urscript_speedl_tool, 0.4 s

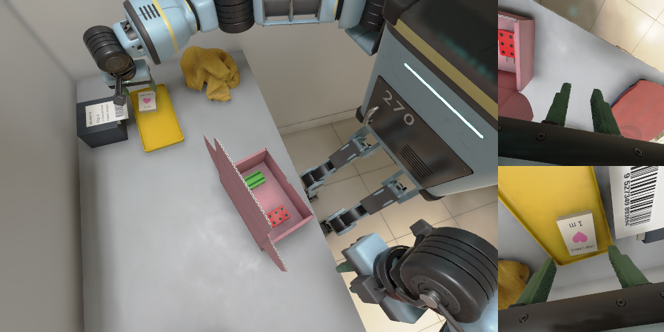R -309 565 513, -7 94 33, -97 1 -24, 72. L 212 466 -9, -7 100 -5, 52 0 -85, 29. Base. Camera 646, 5 91 42, 100 -5 0

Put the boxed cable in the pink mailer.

speedl(in_tool([-0.002, -0.003, 0.109, 0.01, 0.00, 0.02]), a=5) # right
rq_move(88) # right
speedl(in_tool([0.000, 0.000, 0.000, 0.00, 0.00, 0.00]), a=5) # left
rq_move(189) # left
set_base([0.000, 0.000, 0.000])
